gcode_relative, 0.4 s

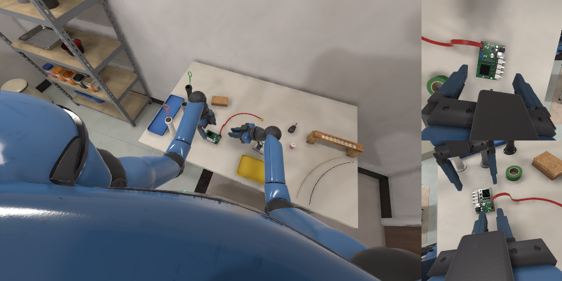R 539 45 110, 17 77 -62, 98 -21 0, 22. L 533 175 83, -6 -25 -97, -98 21 0, 94. Camera 91 20 860, 43 14 -89, 31 -95 0

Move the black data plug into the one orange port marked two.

T1 G91 G1 X-1.6 Y-0.6 Z0.9
T2 G91 G1 X-0.4 Y0.1 Z0.2
